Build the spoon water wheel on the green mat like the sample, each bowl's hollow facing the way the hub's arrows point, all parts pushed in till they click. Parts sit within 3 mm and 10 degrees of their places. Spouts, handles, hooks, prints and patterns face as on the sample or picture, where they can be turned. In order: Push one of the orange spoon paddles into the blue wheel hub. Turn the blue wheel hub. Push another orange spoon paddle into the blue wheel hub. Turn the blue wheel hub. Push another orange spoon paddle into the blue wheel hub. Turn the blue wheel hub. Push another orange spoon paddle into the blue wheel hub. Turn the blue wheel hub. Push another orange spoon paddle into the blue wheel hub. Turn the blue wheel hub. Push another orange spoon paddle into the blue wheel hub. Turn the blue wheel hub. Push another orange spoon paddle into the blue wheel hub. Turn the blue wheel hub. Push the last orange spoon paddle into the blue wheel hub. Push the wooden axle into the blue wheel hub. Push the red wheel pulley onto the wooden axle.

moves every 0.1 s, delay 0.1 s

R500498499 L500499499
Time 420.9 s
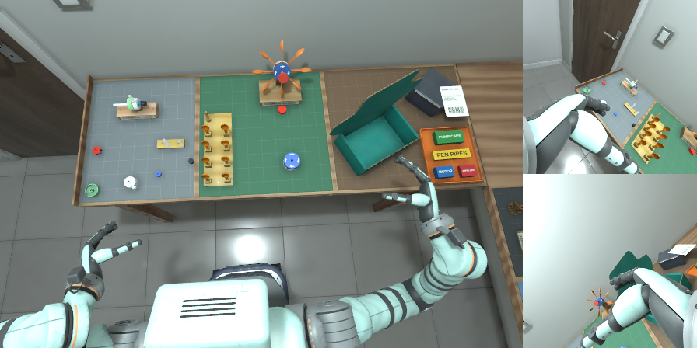C575 R571656293412505548548513587080t513490603i518589604m503590605e607720224 L422663263559550563581457459081t513510603i518411604m503411605e351657203

R500495498e502494494 L500495498
R500488496501500500500e505483483 L499488496501500500500e500489495
R500479495e507472476 L499480495e501480491
R500473495e507465478 L500474496501500500500e502473489
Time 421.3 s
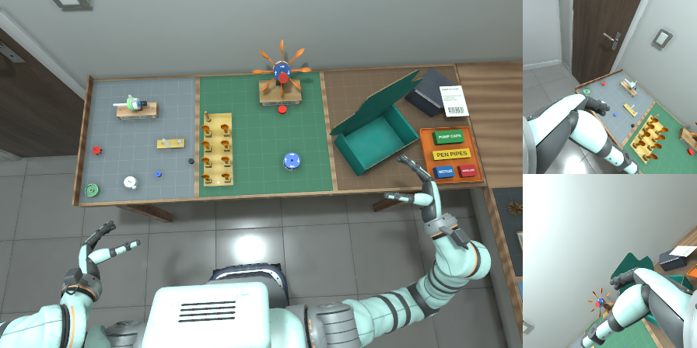C575 R572652293412504548548512587080t513490603i518589604m503590605e608717221 L422660263559550563581458458081t513510603i518411604m503411605e351655202

R499471497e507462482 L500471497e503470489
R499477500500500500500e505468485 L499477499e502473489
R500481501e503473486 L499481501e502474490
R500481501e503472487 L499481501e502474490
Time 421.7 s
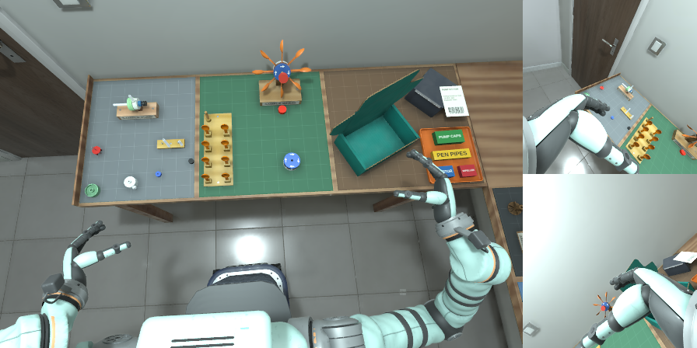C575 R572641292412504548548512587080t513490603i518589604m503590605e611701213 L422649262559550564581458458081t513510603i518411604m503411605e352642197

R499481501e503471488 L499481500e503473489
R499483501e502473488 L499483500e503473489
R500489500499500500500e502478488 L499489501499500500500e502477491
R500497501e502487491 L499497501e502488495
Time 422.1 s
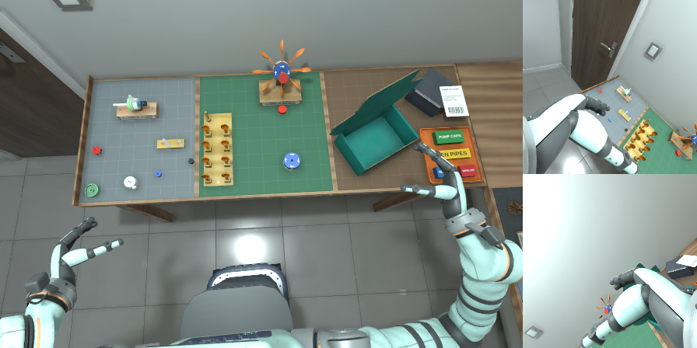C575 R571634293412504548548512587080t513490603i518589604m503590605e612688207 L422641263559550564581458458081t513510603i518411604m503411605e353630192

hold
hold
hold
hold
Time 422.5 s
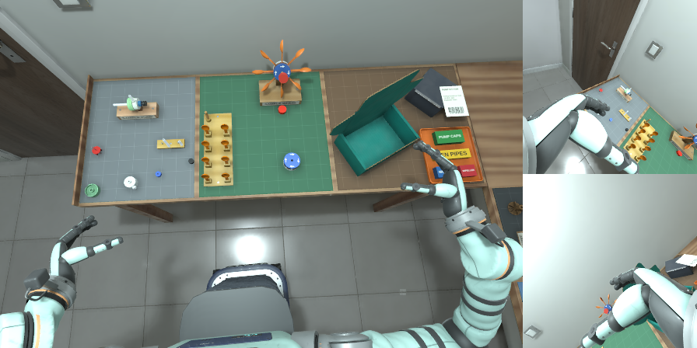C575 R572634294412505548548513587080t513490603i518589604m503590605e613685205 L422641263559551563581458459081t513510603i518411604m503411605e354627191

B501499500
B504492499
B509481498
B514470497
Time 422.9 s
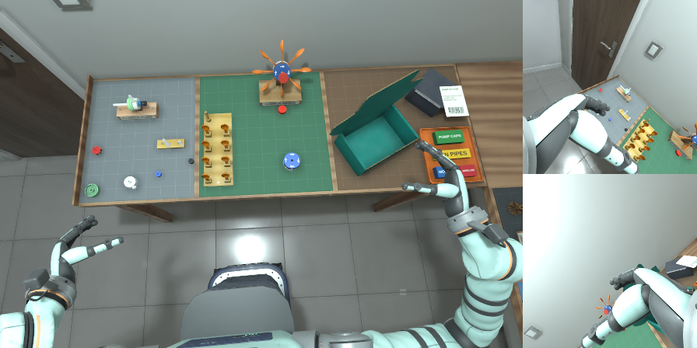C575 R572633294412505548548512587080t513490603i518589604m503590605e614685205 L423641264559550563580457458081t513510603i518411604m503411605e355627192

B519461496
B523453495
B525448494
B526445494
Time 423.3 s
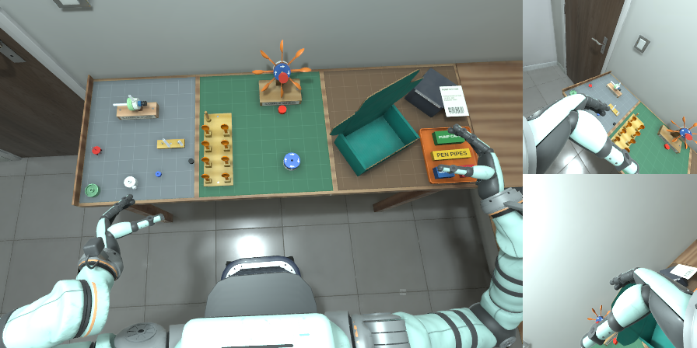C575 R594634304413504549549513586080t513490603i518589604m503590605e630685213 L444641276560550562580458457081t513510603i518411604m503411605e372627203

B526445495
B526448495
B523453495
B519461496
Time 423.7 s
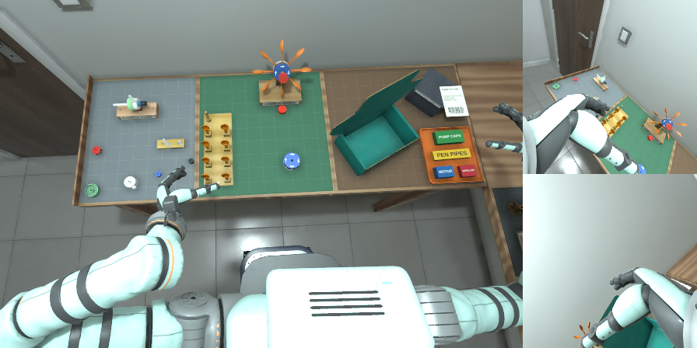C575 R619634316414504551551513585080t513490603i518589604m503590605e654685225 L469641290561551561579458456081t513510603i518411604m503411605e395627219

B515470497
B510480498
B504491499
hold
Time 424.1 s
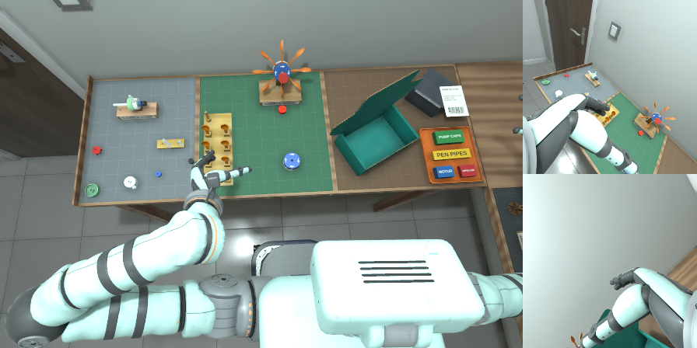C575 R632634322414504551551513585080t513490603i518589604m503590605e668685231 L481641298561551561579458456081t513510603i518411604m503411605e408628228

hold
hold
hold
R503500501
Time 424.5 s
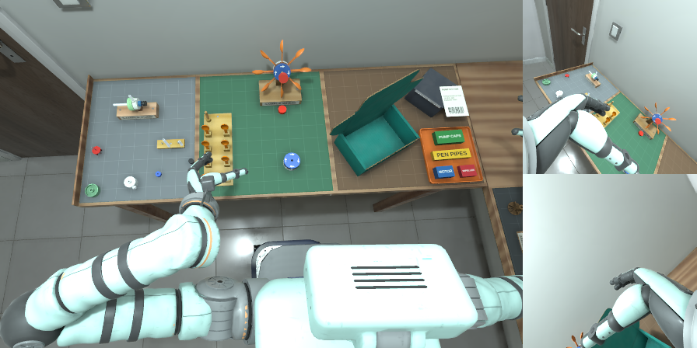C575 R630634321414505551552512585080t513490603i518589604m503590605e668685231 L480641297562550561579458455081t513510603i518411604m503411605e409628228

hold
hold
hold
hold
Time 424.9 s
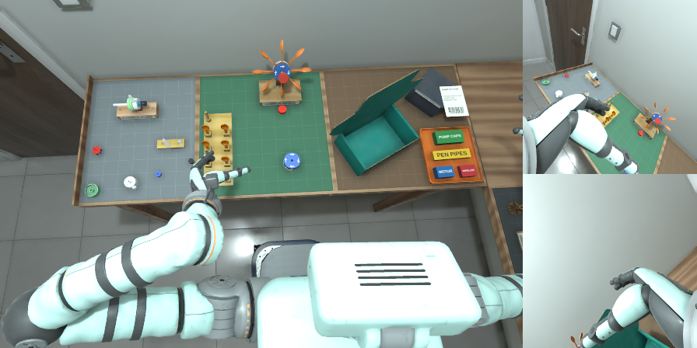C575 R631634321414504551552513585080t513490603i518589604m503590605e668685231 L480641297561551561579458455081t513510603i518411604m503411605e409627228

hold
R499498500500499501500
R495496500500498505500
R489493500500495512500e499503505
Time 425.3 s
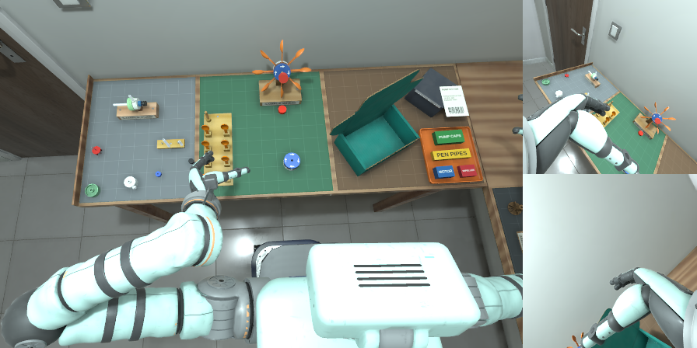C575 R630634321414503551550514585080t513490603i518589604m503590605e668685231 L480641297561550561579458455081t513510603i518411604m503411605e409627228

R483490500500492518500e498504507
R478487500499489524500e497507511
R475484500497485530500e496508515
R473481499494481537500e495509518
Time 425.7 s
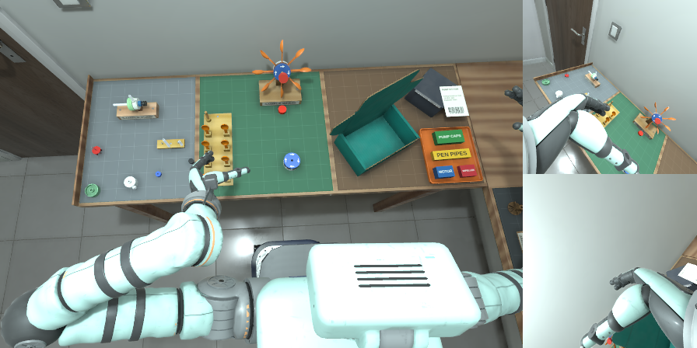C575 R622628321411476538531528591080t513490603i518589604m503590605e667687235 L480641297561550561579458455081t513510603i518411604m503411605e409627228

R473477499491478542500e494510521
R474475499487474547500e493510524
R476474500483470551500e491509527
R478475504478465554500e489509530
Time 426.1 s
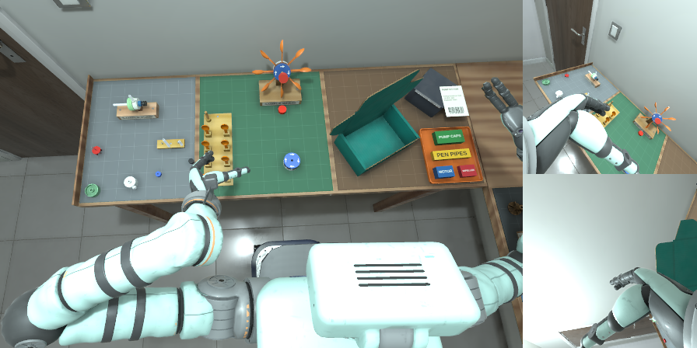C575 R611617321436425518470545584080t513490603i518589604m503590605e665691244 L480641297561551561579458455081t513510603i518411604m503411605e409627228

R480478508473461555500e487507533
R479483514468456555500e486505535
R475490520463452555500e484502537
R469498526457450553500e482500537
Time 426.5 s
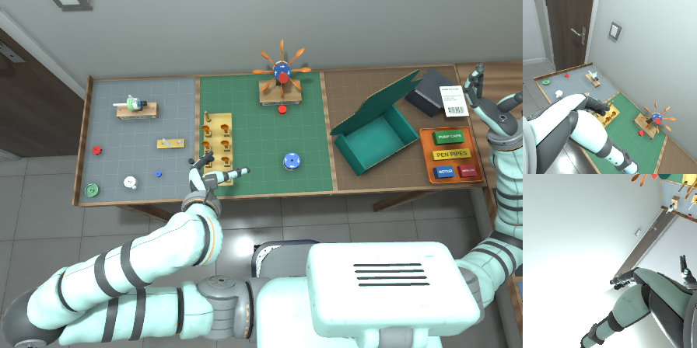C575 R603608327497408538404513524080t513490603i518589604m503590605e659694258 L480641297561551561579458455081t513510603i518411604m503411605e409627228

R459507529453449550500e481496537
R448515527450449548500e480492537
R437525523447451544500e479489536
R428533516443455539500e478485535
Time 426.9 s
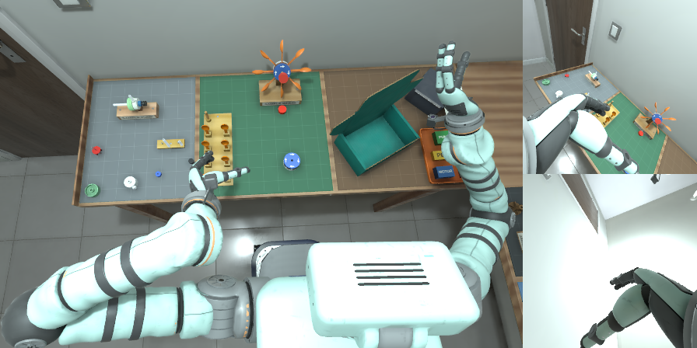C575 R583615342497463593429435472080t513490603i518589604m503590605e650693276 L480641297561551561579458456081t513510603i518411604m503411605e409627228

R423540506441460533500e478481533
R423547494440467527500e478478531
R428552483441475520500e478476528
R436555474443483513500e478474525
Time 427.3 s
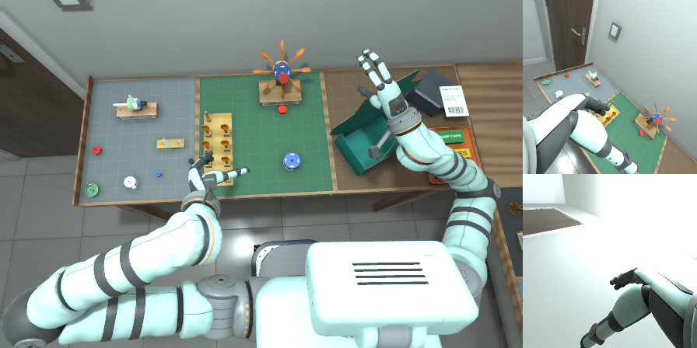C575 R547637343446533577476406524080t513490603i518589604m503590605e639686291 L480641297561551561579458456081t513510603i518411604m503411605e409627228

R448555468446490506500e478472522
R461555465452496500500e479473519
R473552465458502496500e480473517
R484547467464506492500e481474515
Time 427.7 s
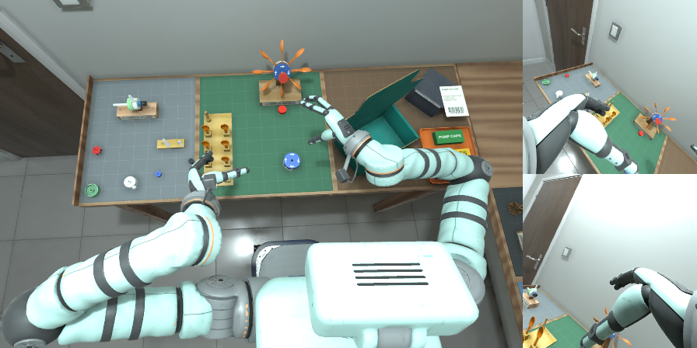C575 R525664327436571528477447581080t513490603i518589604m503590605e628676301 L480641297561550561579458455081t513510603i518411604m503411605e409627228

R494542471471509490500e482476511
R501535475478510489500e484479509
R505528479483510489500e486481507
R508523484488509490500
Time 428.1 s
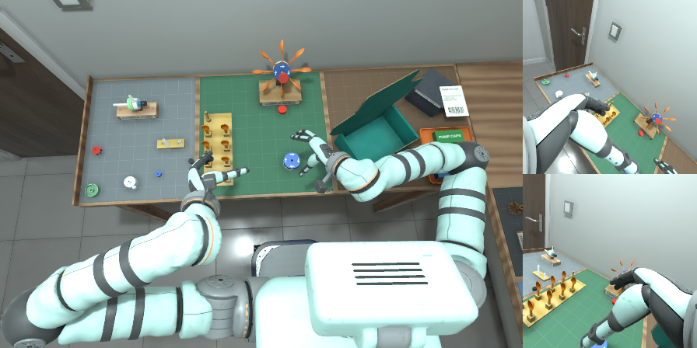C575 R523683314450586504485487598080t513490603i518589604m503590605e620666306 L480641297561550561579457455081t513510603i518411604m503411605e409627228

R508516488492508492500
R507511491494506493500
R505506494496504495500
R503502497
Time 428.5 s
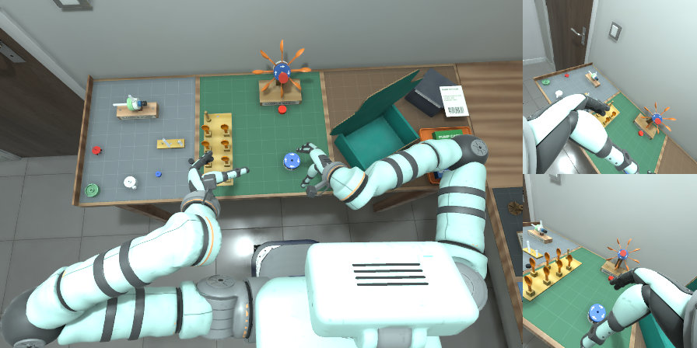C575 R526690310460592499495499600080t513490603i518589604m503590605e616660308 L480641297562550561579457455081t513510603i518411604m503411605e409627228

hold
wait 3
R501498499
R501497499
R501497498
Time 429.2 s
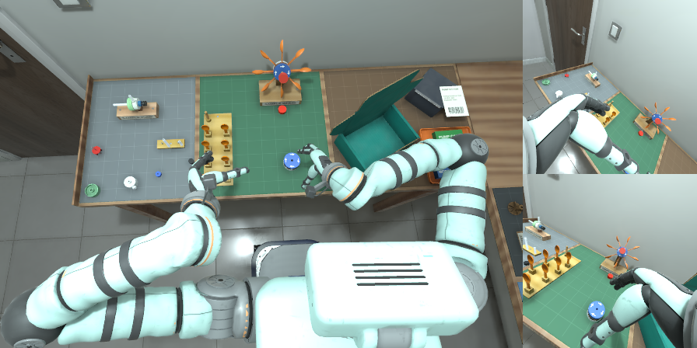C575 R526691309461592498496500600080t513490603i518589604m503590605e615659308 L480641297562550561579457455081t513510603i518411604m503411605e409627228

hold
hold
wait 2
L503500498499501498500
L506503497496502495500
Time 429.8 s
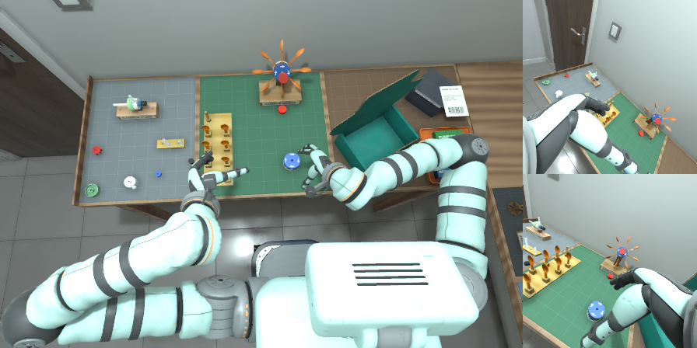C575 R526690309461592498496500600080t513490603i518589604m503590605e615658308 L480641297562550561579457455081t513510603i518411604m503411605e409627228

L510506496493503491500
L514508494491504487500
L517508491488504483500
L521507489485505478500
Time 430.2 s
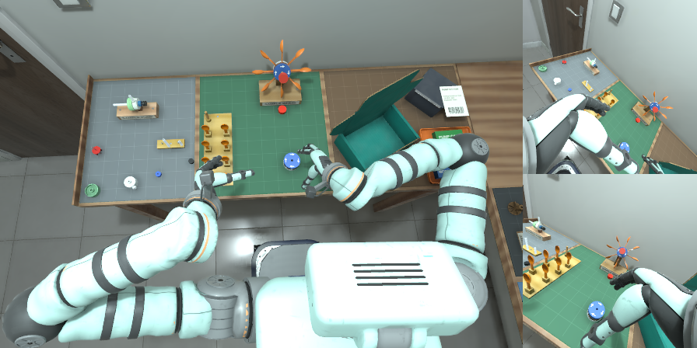C575 R526690309461592498496500600080t513490603i518589604m503590605e615658308 L484644295571547553570443457081t513510603i518411604m503411605e408629229

L524504487482505473500
L525500486479504469500
L525493486477503465500
L524485487474501461500e494519504
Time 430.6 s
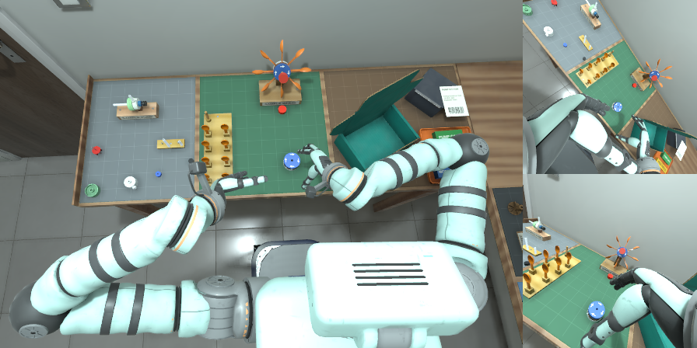C575 R526690309461592498496500600080t513490603i518589604m503590605e615658308 L495646290589526538538411474081t513510603i518411604m503410605e406635231

L520476490471499457500e494520501
L513468496468496454500e494523501
L503462505464494452500e494524501
L491461515461492450500e494527499
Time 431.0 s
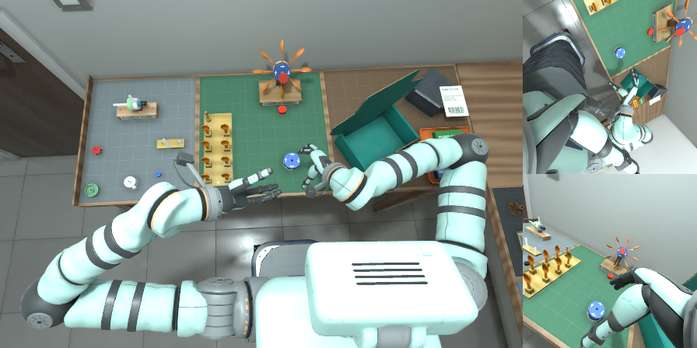C575 R526690309461592498496500600080t513490603i518589604m503590605e615658308 L503635287590482539474405516081t513510603i518411604m503410605e403644232

L479463526457489449500e495529499
L467471536454487450500e496530498
Re500502500 L457484543452486450500e497528494
L449501547449486451500e498528492
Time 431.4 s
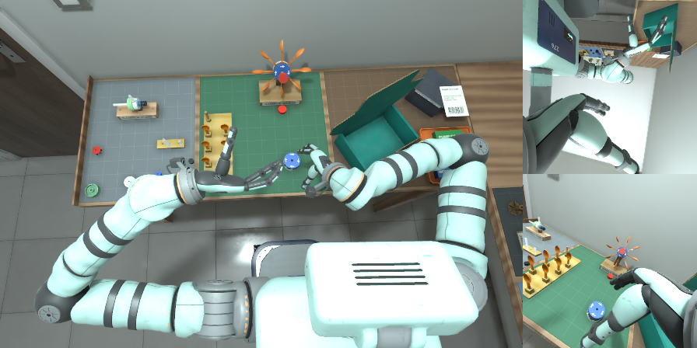C575 R526690309461592498496500600080t513490603i518589604m503590605e615658308 L493619299555460573417474549081t513510603i518411604m503410605e401655231

L445520548447487453500e498529490
L445537543447487455500e501529490
L450552535447488457500e501526488
L458564524447490459500e502526487
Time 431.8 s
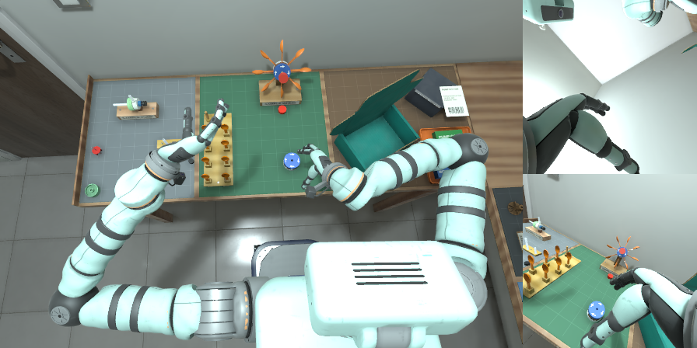C575 R526691309461592498496500600080t513490603i518589604m503590605e615659308 L468628321521504598426566513081t513510603i518411604m503410605e401666227

L467568511449491461500e504525488
L478569500451494464500e504522487
L487566490453496467500e504519486
L494559482457498470500e505517487
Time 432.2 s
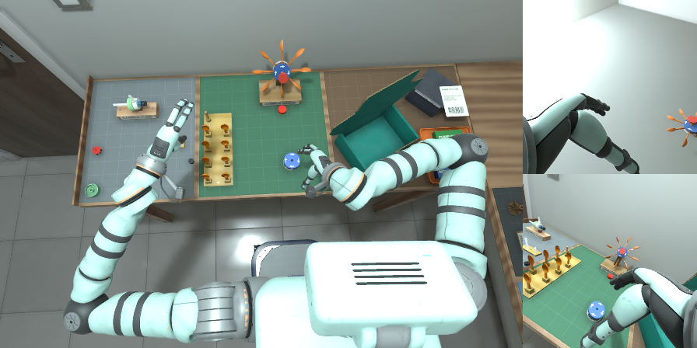C575 R526690309461592498496500600080t513490603i518589604m503590605e615659308 L453661327532560573477580444081t513510603i518411604m503410605e402677221

L501550477462499473500e505514488
L506541475466501476500e504509489
L508532474470502479500e503507490
L508524475475503482500e503506491
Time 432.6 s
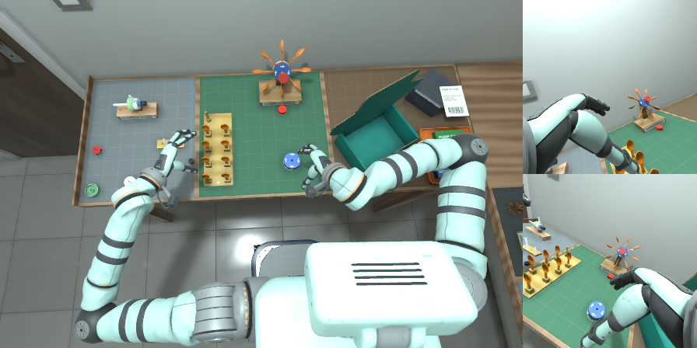C575 R526690309461592498496500600080t513490603i518589604m503590605e615659308 L453685316562572532504538407081t513510603i518411604m503410605e404684214

L507517478479503485500e503506493
L507510482484503489500e502504495
L506506486489502492500e501501496
L504503491493501495500e501502498
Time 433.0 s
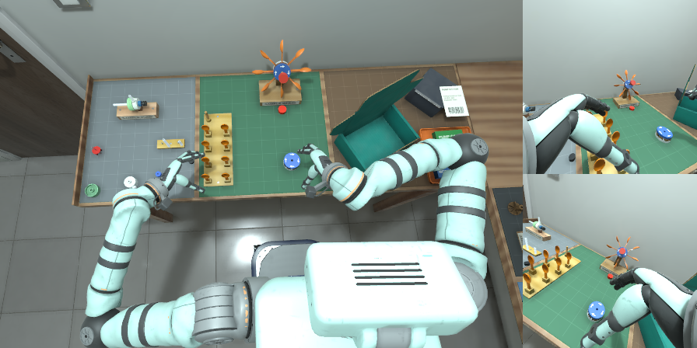C575 R526690309461592498496500600080t513490603i518589604m503590605e615659308 L457693306579561507506505400081t513510603i518411604m503410605e406687210

hold
hold
L501498499500500500500
hold
R502499500t500503501i500497501m500497500 L501499499t500497501i500503501m500503500
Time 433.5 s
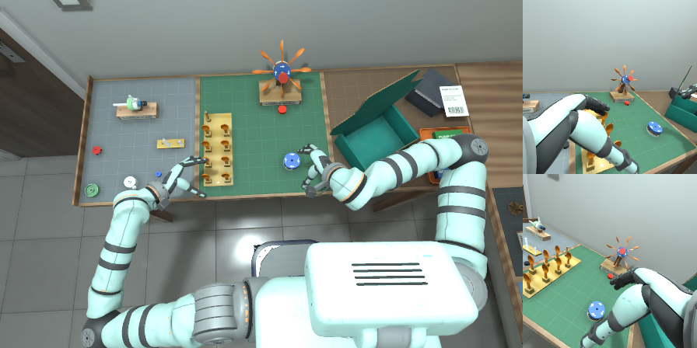C575 R526690309461592498496500600080t513490603i518589604m503590605e615659308 L458695304582557503505498400081t513510603i518411604m503410605e406688209

R502504502t500509501i500491501m500491500 L501501500t500492501i500509501m500509500
R501510505t500505501i500495501m500499500 L501503502t500488501i500511501m500512500
R500516510t500518503i500489502m500493500 L501506503t500488500i500512500m500512500
R500521513t500503500i500498500m500496500 L501509504t500489500i500511500m500512500
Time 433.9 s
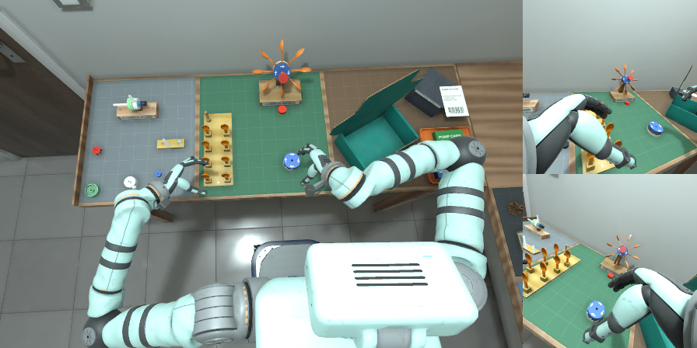C575 R526694311461592498496500600075t513496605i518582606m503585605e616662308 L458696305582557503505498400068t513501605i518421606m503420605e407688210

R501526516t500502500i500497500 L501511504t500489500i500511500m500512500
R501530519m500497500 L501513505t500487500i500511500m500512500
R500532519t500508500i500495500m500495500 L501515507t500488500i500511500m500512500
R500532519t501524499i499486500m500490499 L501517507t500489500i500511500m500511500
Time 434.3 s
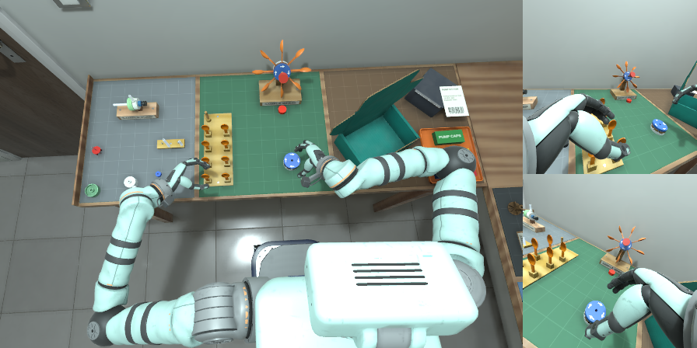C575 R526707319461592498496501600066t513500605i518578606m504580605e618673306 L458702307582557503505498400041t513488605i518434606m503434605e407692212

R500532519t500500499i500500499m500499500 L500519508t500492500i500506500m500505500
R501531517t500492499i500505499m500503500 L501519508t500497500i500505500m500504500
R501528512501500501500 L502518507t500501500i500502500m500501500
R501523507 L504517506t500494498i500506498m500504499
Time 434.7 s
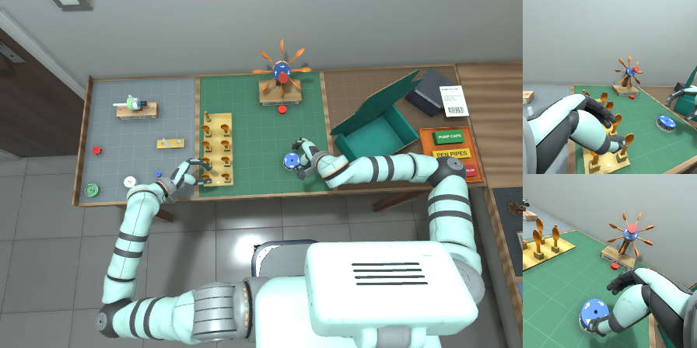C575 R526722328461592498496501600059t513505605i517576605m503577605e619683303 L458711311582557503505498400024t513479605i518443606m504442605e409697215

R501517503 L507514505t500498500i500501500m500501500
R501511500 L508511503t500494499i500503499m500502499
R501504499 L508508501t501491498i500505499m500503499
R500500499 L508506500t500501500i500498500m500499500
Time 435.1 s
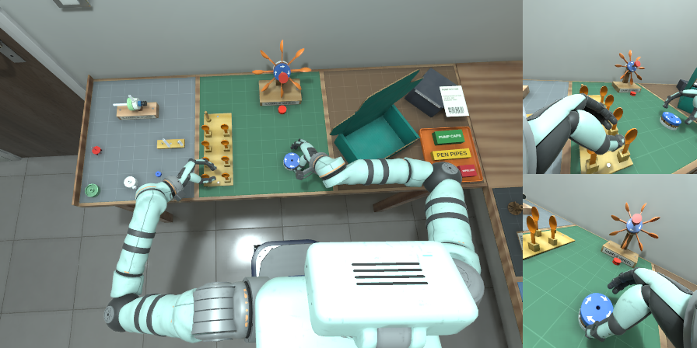C575 R526729329461592498496500600065t513501605i518578605m503579605e619689300 L460718314582557503505498400018t513476604i518446605m504444605e412701217

L507503499i500497501m500499501
L505501499
hold
L501499499
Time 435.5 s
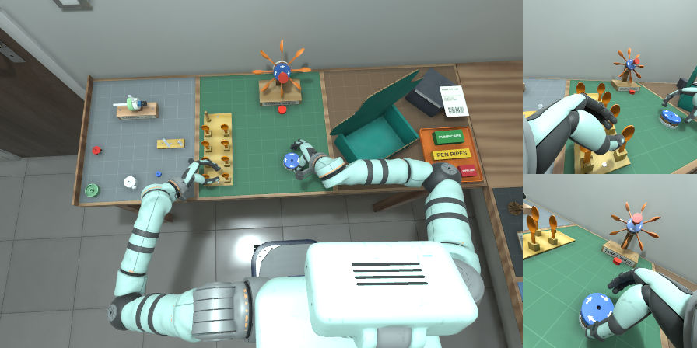C575 R525729329461592499496500600065t513500605i518578605m503579605e619689300 L463720314582557503505498400020t513477604i518444605m504444605e413703217

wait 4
L502497499
L502497498
hold
L501498499
